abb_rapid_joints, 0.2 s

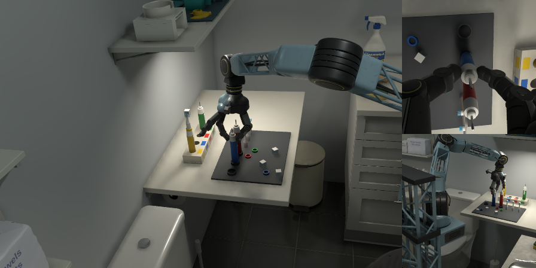R joints -51 57 -67 90 65 76 -42, 779 194 968, 0 18 -98, 97 23 5, 21, tips 0 -24 175, 30 115 164, 0 21 178, -30 115 165. Torso joints 470. Base. Camera 35 1268 1800, 55 -65 -52, -81 -58 -12
MoveAbsJ [-50.8,57.3,-67.1,89.5,64.5,75.6,-42.4], vmax, fine, tool0;
g_MoveTo 20.9;
Set_thumb [0.0,-23.5,175.3];
Set_index [30.3,114.9,164.3];
Set_middle [0.0,20.7,178.0];
Set_ring [-30.3,114.6,164.9];
Set_torso [470.3];
Set_base [0.0,0.0,0.0];

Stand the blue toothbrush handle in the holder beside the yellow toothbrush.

MoveAbsJ [-50.8,57.2,-67.1,89.5,64.5,75.6,-42.4], vmax, fine, tool0;
g_MoveTo 6.1;
Set_thumb [0.0,-11.9,171.7];
Set_index [30.3,106.9,169.3];
Set_middle [0.0,2.8,171.2];
Set_ring [-30.3,106.6,169.9];
Set_base [-0.1,0.0,0.0];
